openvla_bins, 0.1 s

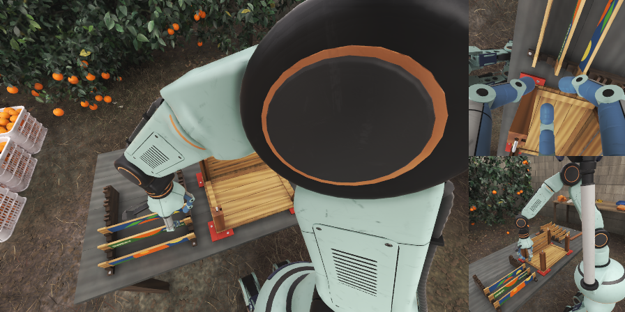R -170 174 547, 2 65 76, -8 -76 65, 33, tips 0 -25 146, 21 12 146, -21 13 146. Base. Head -18 52. Camera 721, 0 -62 -79

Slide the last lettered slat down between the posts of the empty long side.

108 137 134 126 122 120 15 128 119 133 140 135 135 115 135 135 128 128 128 128 128
